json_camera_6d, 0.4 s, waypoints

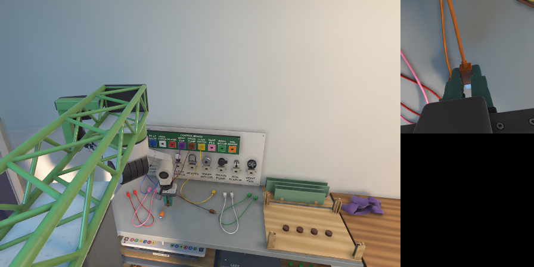R -167 364 1294, 2 84 54, 99 4 -10, 15. Base. Camera 930, 0 -91 -42
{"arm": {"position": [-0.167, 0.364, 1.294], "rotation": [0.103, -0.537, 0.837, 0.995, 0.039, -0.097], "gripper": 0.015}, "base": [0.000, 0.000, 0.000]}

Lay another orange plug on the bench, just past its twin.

{"arm": {"position": [-0.211, 0.355, 1.315], "rotation": [0.507, -0.481, 0.715, 0.859, 0.209, -0.468], "gripper": 0.000}, "base": [0.000, 0.000, 0.000]}
